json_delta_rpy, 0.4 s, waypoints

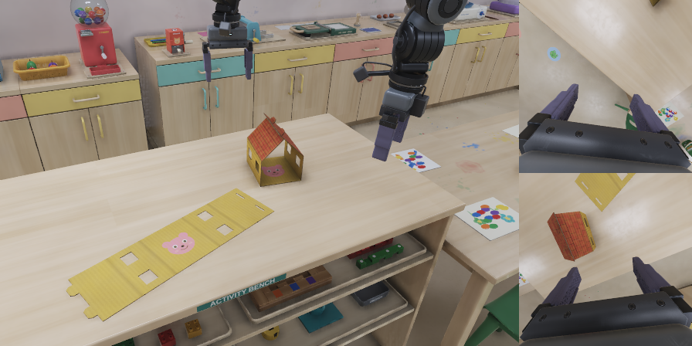R 389 31 1054, 1 6 -100, 89 -45 -2, 94. L 305 482 1023, 5 -3 -100, -95 -32 -4, 94. Base. Camera 984 881 1419, -54 -64 -54, -78 63 3

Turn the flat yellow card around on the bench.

{"right": {"position": {"x": -0.4, "y": -0.1, "z": -0.1}}, "left": {"position": {"x": -0.3, "y": 0.0, "z": 0.0}, "rotation": {"roll": 0.0, "pitch": 0.1, "yaw": 0.0}}, "base": {"forward": 14.4, "left": -3.2, "turn_left": 4.0}}
